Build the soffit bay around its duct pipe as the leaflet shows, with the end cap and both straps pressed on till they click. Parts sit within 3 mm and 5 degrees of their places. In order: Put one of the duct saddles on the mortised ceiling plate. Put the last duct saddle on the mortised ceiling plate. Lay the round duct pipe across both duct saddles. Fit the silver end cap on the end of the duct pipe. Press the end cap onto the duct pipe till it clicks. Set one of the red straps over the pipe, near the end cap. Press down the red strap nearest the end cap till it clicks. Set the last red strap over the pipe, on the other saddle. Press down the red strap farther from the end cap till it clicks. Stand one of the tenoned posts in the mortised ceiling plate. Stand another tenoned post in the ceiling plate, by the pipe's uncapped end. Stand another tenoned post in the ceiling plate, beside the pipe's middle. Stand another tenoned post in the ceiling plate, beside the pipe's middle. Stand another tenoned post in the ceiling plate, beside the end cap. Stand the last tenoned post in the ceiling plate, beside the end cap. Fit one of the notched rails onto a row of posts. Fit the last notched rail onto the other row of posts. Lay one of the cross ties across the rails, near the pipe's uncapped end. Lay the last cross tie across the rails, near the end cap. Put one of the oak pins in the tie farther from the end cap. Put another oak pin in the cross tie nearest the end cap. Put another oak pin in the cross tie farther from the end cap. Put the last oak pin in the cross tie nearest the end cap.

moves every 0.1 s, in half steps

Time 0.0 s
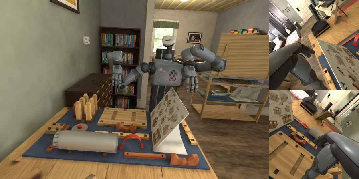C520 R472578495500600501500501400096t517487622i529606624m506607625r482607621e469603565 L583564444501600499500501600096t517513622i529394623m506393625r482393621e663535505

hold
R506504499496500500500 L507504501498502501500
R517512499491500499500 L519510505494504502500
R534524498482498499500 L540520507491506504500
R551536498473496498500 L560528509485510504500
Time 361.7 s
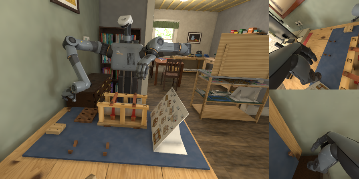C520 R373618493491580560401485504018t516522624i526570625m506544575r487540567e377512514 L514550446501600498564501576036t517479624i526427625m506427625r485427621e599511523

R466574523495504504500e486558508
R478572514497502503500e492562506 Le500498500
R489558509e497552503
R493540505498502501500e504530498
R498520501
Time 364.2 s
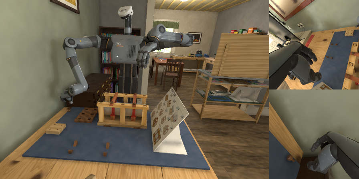C520 R367624497490581558402482508018t516522624i526570625m506544575r487540567e377513514 L515533447501600498564501576036t517479624i526427625m506427625r485427621e599493523

R500568500
R500562500
R500546500
R500524500
hold
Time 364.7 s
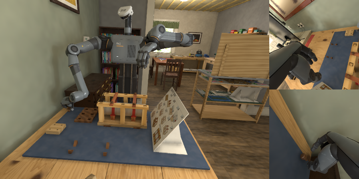C520 R367637497490581558402482508018t516522624i526570625m506544575r487540567e382524513 L514533446501600498564501576036t517479624i526427625m506427625r485427621e599493523

hold
hold
R500514500
R499528498e517520495
R502532499
R501528497
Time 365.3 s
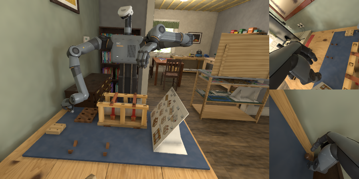C520 R367641497490581558402483508018t516522624i526570625m506544575r487540567e384528512 L514533446501600498564501576036t517479624i526427625m506427625r485427621e599493523

R500518500
hold
Rt502500500
hold
Rt502504500i500497500
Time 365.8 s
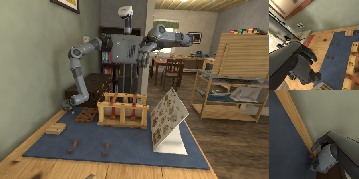C520 R368643497490581558402483508017t515523624i526570625m506544575r487540567e385530512 L515533446501600498564501576036t517479624i526427625m506427625r485427621e599493523

Rt501506500i499494500
hold
Rt501505500i499494500
Rt501505500i500494500
Rt501505500i500494500
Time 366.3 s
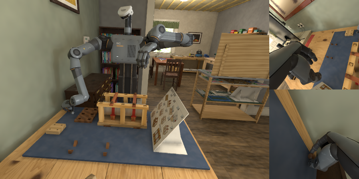C520 R367643497490581558402483508006t516530624i525561625m506544575r487540567e385530512 L514533446501600498564501576036t517479624i526427625m506427625r485427621e599493523

Rt501505500i500494500
Rt501503499i500496498m500500499r500500499
Rt501506498i499492497m500500497r500500497
Rt501507498
R500498500t501505499i500496499m500500497r500500497
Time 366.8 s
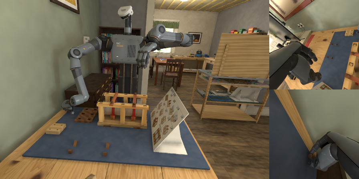C520 R367643497490581558402483508004t516531624i525559625m506544573r487540564e386530512 L514533446501600498564501576036t517479624i526427625m506427625r485427621e599493523

R500490500t501504499m500500497r500500497
R500478500m500500497
R500466500m500500497r500501498
R500460500
R500462500
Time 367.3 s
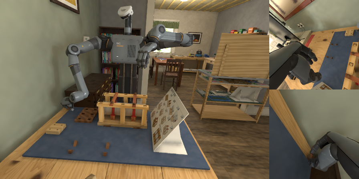C520 R367636496490581558402483508005t516530624i525560625m506544568r487541561e382524512 L514533446501600498564501576036t517479624i526427625m506427625r485427621e599493523

R500472500
R500486500
hold
R501500502
hold
hold
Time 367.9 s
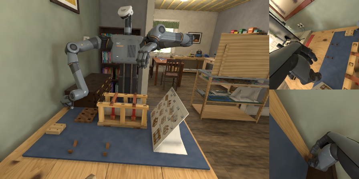C520 R368633497490581558402482508005t516530624i525560625m506544568r487541561e380521513 L514533446501600498564501576036t517479624i526427625m506427625r485427621e599493523

Re491510510
Re478524529
R500500500e475532537
Re477534538
Re480536539
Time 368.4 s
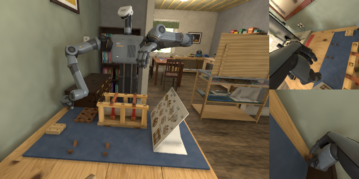C520 R368633496490581558402482508005t516530624i525560625m506544568r487541561e376527520 L514533446501600498564501576036t517479624i526427625m506427625r485427621e599493523

Re482536540
R500500500500498500500e488536538
Re491536539
Re494536535
hold
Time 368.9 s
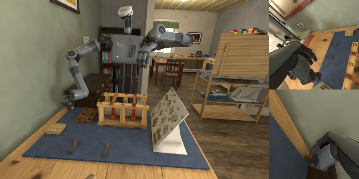C520 R368633497490581558402483507005t516530624i525560625m506544568r487541561e373537530 L514533446501600498564501576036t517479624i526427625m506427625r485427621e599493523

R500500500
hold
hold
R500500500
R500496500
R500480500
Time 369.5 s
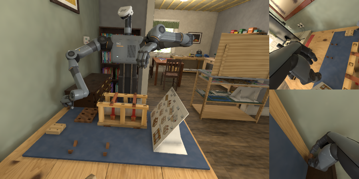C520 R368632497490581558402482507005t516530624i525560625m506544568r487541561e372538530 L514533446501600498564501576036t517479624i526427625m506427625r485427621e599493523

R502460499
R508434494500498500500
R517412488500496500500e477448501
R534406477502492499500e489434479
R551412467504486498500t502505499i500495498e505432456
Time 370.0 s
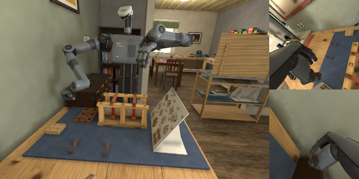C520 R373612493487581557401483502005t516530624i525559625m506544568r487541561e368526530 L514533447501600498564501576036t517479624i526427625m506427625r485427621e599493523

R570426455504482500500t502506499i500494498m500500499r500500499e523440442
R580440448504480500500t501507498m500500498r500501498e540448431
R587452443504478500500t501508498i499493498m500500497r500501497e552450428
R588456442504478498500t501505499i500495499e565450424
R588456442504478498500t501503499i499496498m500500501r500499500e570450431
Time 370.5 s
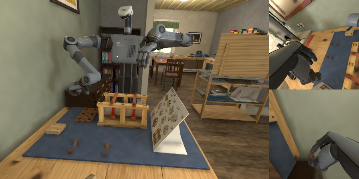C520 R395598478476579556403484482004t516531623i525560625m506544565r487542558e379511512 L514533446501600498564501576036t517479624i526427625m506427625r485427621e599493523

R586456441504478498500r500499502e580444433
R586458441504478498500m500500502e589444440 Le500502500
R588456442504476498500i500496499e595444448
R591458448504472494500e594436461
R589458455503468488500e575444476
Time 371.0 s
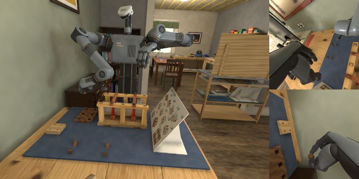C520 R418586463466578552410488459005t516530623i525560625m506544568r487541560e403496498 L515533446501600498564501576036t517479624i526427625m506427625r485427621e599493523

R587458469507462480500e537454495
R582460482510458472500
R570468496509456466500
R558474508509456461500
R547480519511458460500
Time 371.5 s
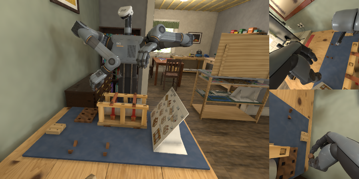C520 R438578461470584546433516427005t516530623i525560625m506544568r487541560e404486499 L515533446501600498564501576036t517479624i526427625m506427625r485427621e599493523

R543482523511460460500t502505499m500500501e442490527 L500500500
R536484528511462460500t502506499i500495499m500501500
R531488530512462458500i499494498m500500499r500500499
R528492534514462457500t501507499i499493498m500500498r500501498
R525494537514462457500t501508498i499492497m500500497
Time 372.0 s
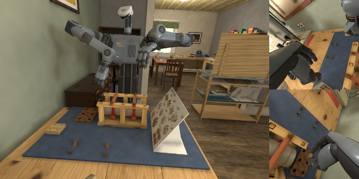C520 R448574469485587547475543413004t516531624i525559625m506544567r487542559e388484507 L515533446501600498565501576036t517479624i526427625m506427625r485427621e599493523

R522494541514462457500r500501498
R520496541514464457500m500501498
R519496540514464457500
R517496540514464457500
R517498540516464456500
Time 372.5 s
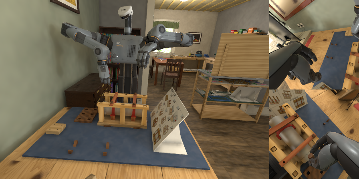C520 R454573480501583555525553419004t516531623i525559625m506545564r486542557e375487518 L515533446501600498564501576036t517479624i526427625m506427625r485427621e599493523

R520498541517462458500e477514523
R520498541515462459500e485516515
R519498540514464457500
R520502541516464456500
R520504541516462456500
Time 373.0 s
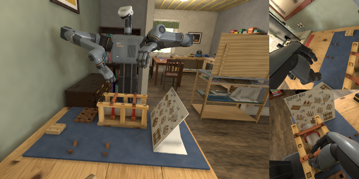C520 R460572491509573567570543443004t516531623i525559625m506545564r486542557e370493523 L515533446501600498564501576036t517479624i526427625m506427625r485427621e599493523

R522510541517462458500
R521522539517464458500
R521540539515464459500
R520556535513468464500
R515568524510478474500e525568478
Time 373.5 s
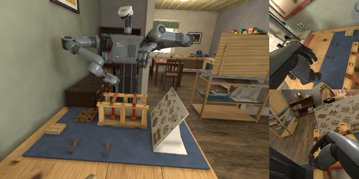C520 R465581502510560579595519474004t516531623i525559625m506545564r486542557e372510519 L515533446501600498564501576036t517479624i526427625m506427625r485427621e599493523

R508570514506486484500
R502560506
R501544502
R498522501
R499506503500500500500t502505499i499495499
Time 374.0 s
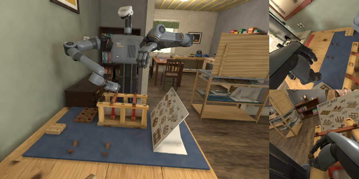C520 R466593503509558581596515478004t516531623i525559625m506545564r486542557e377520516 L515533446501600498564501576036t517479624i526427625m506427625r485427621e599493523

Rt502503499i500496499m500499502r500500501
R500500500m500499503r500499502
R502500499498498501500m500499503r500499503
R502500499499490503500m500500502
R504502500500478504500
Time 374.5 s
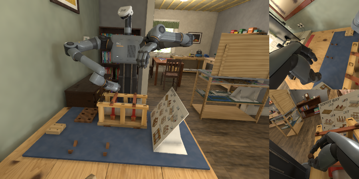C520 R466593503505559581597516483005t517530623i525559625m506544567r487541560e378521515 L514533446501600498564501576036t517479624i526427625m506427625r485427621e599493523

R507504501498462505500
R510506502497452508500e562504452
R512506503496448511500
R512506503496450511500
R509504505497460508500t501506499i500495498
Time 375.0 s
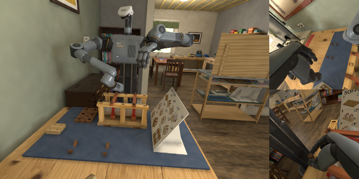C520 R467595503466559573594523525005t517530623i525559625m506544568r487542560e393522504 L515533446501600498564501576036t517479624i526427625m506427625r485427621e599493523

R504502505498472505500t501505499r500500499
R501502502499486503500i500496499r500499500
R500500500500496500500
Rm500500501r500500501
hold
hold
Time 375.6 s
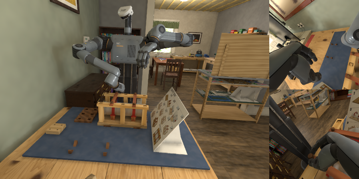C520 R467595504459559569591525533005t517530623i525560625m506544569r487541561e398523502 L515533446501600498564501576036t517479624i526427625m506427625r485427621e599493523

R500502500501500497500
hold
R501502502501500497500
R503502501503500497500
R502502499t500504499
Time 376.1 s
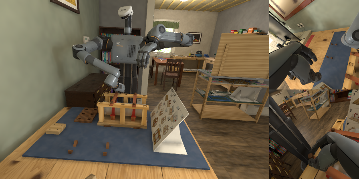C520 R467596504460559570592522534005t517530623i525560625m506544569r487541561e398524502 L515533446501600498564501576036t517479624i526427625m506427625r485427621e599493523

R502502499502500499500
R500502500502500499500
hold
hold
hold
R500504500
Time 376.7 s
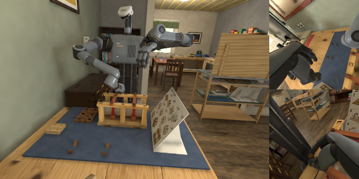C520 R468596504460559571592521534005t516530623i525560625m506544569r487541561e399525502 L515533446501600498564501576036t517479624i526427625m506427625r485427621e599493523

R501510502498500501500
R501514502
R500516500
R499516498
R500516500
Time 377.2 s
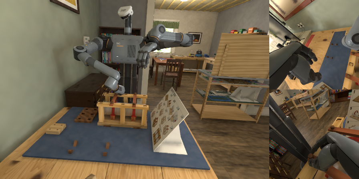C520 R468600503460559570592521534005t516530623i525560625m506544569r487541561e400527502 L515533446501600498564501576036t517479624i526427625m506427625r485427621e599493523

R500516500e509502496
R500514500
R500508500
hold
Rt502505499
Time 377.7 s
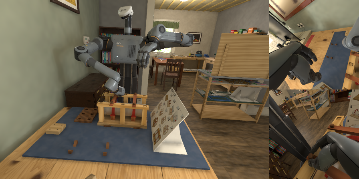C520 R468602504460559570592521534005t516530623i525559625m506544569r487541561e401527502 L515533446501600498564501576036t517479624i526427625m506427625r485427621e599493523

Rt502506499i500496499
Rt502505499m500500499
Rt500502500i500499500m500500499
Rt499499500i500501500m500500501
Ri500502500m500500501
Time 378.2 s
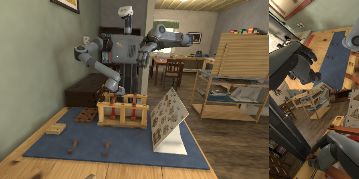C520 R468602504460559570592521534006t515528624i525559625m506544569r487541561e401527502 L515533446501600498564501576036t517479624i526427625m506427625r485427621e599493523

Rt500498500i500503500
Rt500498499i500504500
Rt501494499i501509500m500500501r500500501
Rt501494500i501512501m500500503r500499503
Rt501497501i501512501m500500504r500499504
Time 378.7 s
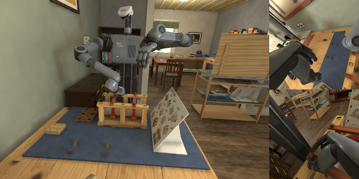C520 R468602503460559570592521534017t516523623i526569625m506544571r487541563e401527502 L515533446501600498564501576036t517479624i526427625m506427625r485427621e599493523

Ri501504500m500500504r500499504
R500498500t501501500i500499500
R498486501m500500502
R496472500
R493458499i500499500r500500501
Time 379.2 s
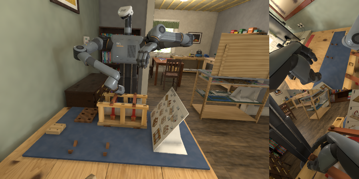C520 R467598503460559570592522534017t517523623i526570625m506544575r487540566e400526502 L515533446501600498564501576036t517479624i526427625m506427625r485427621e599493523

R490448498
R486436488
R481428476
R475422463e486454497
R472418455
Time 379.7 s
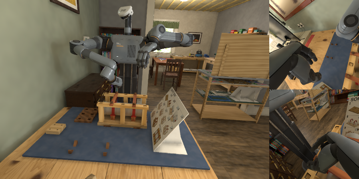C520 R462580497460559570592522534017t517523623i526569625m506544575r487540567e394516502 L515533446501600498564501576036t517479624i526427625m506427625r485427621e599493523

R472420455
R475430463
R481446471
R488466481
R493482490
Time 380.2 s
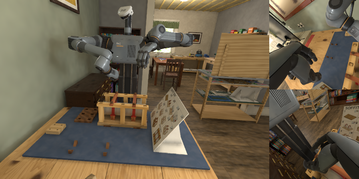C520 R457565489461559570592521533017t517523623i526569625m506544575r487540567e392509502 L515533446501600498564501576036t517479624i526427625m506427625r485427621e599493523

hold
hold
hold
hold
hold
